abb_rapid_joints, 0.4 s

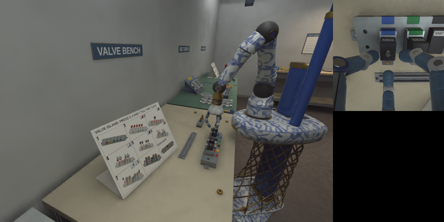R joints -43 24 -44 140 39 27 -64, 353 13 104, 0 0 -100, 87 49 0, 33, tips 0 -24 146, 23 13 146, -20 11 146. Torso joints 594. Base. Camera 758 841 565, -12 -92 -38, -99 12 1
MoveAbsJ [-42.6,24.2,-43.9,140.3,38.8,26.9,-63.5], vmax, fine, tool0;
g_MoveTo 33.0;
Set_thumb [0.0,-24.4,146.4];
Set_index [22.8,13.0,146.1];
Set_middle [-19.9,11.1,146.0];
Set_torso [594.3];
Set_base [0.0,0.0,0.0];

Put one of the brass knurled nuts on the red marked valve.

MoveAbsJ [-47.2,21.4,-48.7,140.0,33.3,29.6,-58.4], vmax, fine, tool0;
g_MoveTo 34.3;
Set_thumb [0.0,-25.5,146.4];
Set_index [22.4,13.0,146.6];
Set_middle [-21.9,12.7,147.0];
Set_base [0.0,-0.1,0.0];
